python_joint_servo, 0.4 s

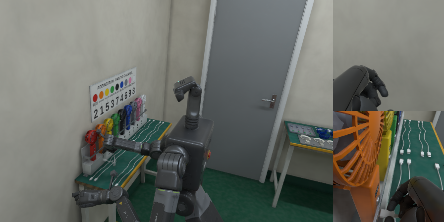R joints 40 4 -24 67 -25 -93 124, 616 -246 89, 52 -2 -85, -13 -99 -6, 1, tips 15 36 105, 18 58 109, 7 45 63, -11 43 56, -22 42 51. L joints -8 40 -19 130 -22 -56 103, 436 248 164, 67 -33 -66, -66 -67 -34, 12, tips 17 -28 107, 17 -66 108, 7 -44 74, -10 -40 66, -22 -40 59. Torso joints 350. Base. Camera -197 1015 1023, 27 -88 -38, -94 -32 7
right.servo_j([0.692, 0.069, -0.417, 1.168, -0.444, -1.621, 2.165])
right.gripper.move(0.001)
right.move_thumb(0.015, 0.036, 0.105)
right.move_index(0.018, 0.058, 0.109)
right.move_middle(0.007, 0.045, 0.063)
right.move_ring(-0.011, 0.043, 0.056)
right.move_little(-0.022, 0.042, 0.051)
left.servo_j([-0.148, 0.693, -0.327, 2.277, -0.382, -0.981, 1.804])
left.gripper.move(0.012)
left.move_thumb(0.017, -0.028, 0.107)
left.move_index(0.017, -0.066, 0.108)
left.move_middle(0.007, -0.044, 0.074)
left.move_ring(-0.010, -0.040, 0.066)
left.move_little(-0.022, -0.040, 0.059)
torso.move(0.350)
base.move(0.000, 0.000, 0.000)

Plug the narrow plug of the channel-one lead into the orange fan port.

right.servo_j([0.731, 0.043, -0.407, 1.094, -0.466, -1.607, 2.222])
right.gripper.move(0.000)
right.move_thumb(0.020, 0.054, 0.095)
right.move_index(0.023, 0.038, 0.095)
right.move_middle(0.007, 0.044, 0.063)
right.move_little(-0.021, 0.041, 0.051)
left.servo_j([-0.146, 0.692, -0.328, 2.276, -0.381, -0.981, 1.804])
left.move_little(-0.021, -0.039, 0.058)
